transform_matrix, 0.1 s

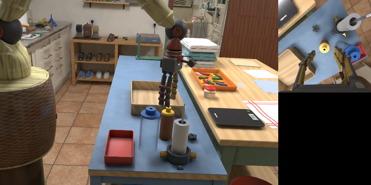R 655 -211 190, 0 0 -100, -74 -67 0, 72. Base. Camera 241 -1096 597, 28 88 -37, 96 -28 5
matrix: 0.668 -0.744 0.002 0.655 -0.744 -0.668 -0.002 -0.211 0.003 0.000 -1.000 0.190; gripper: 0.072
base: 0.000 0.000 0.000

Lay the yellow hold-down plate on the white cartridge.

matrix: 0.668 -0.744 0.003 0.655 -0.744 -0.668 -0.004 -0.211 0.005 0.000 -1.000 0.187
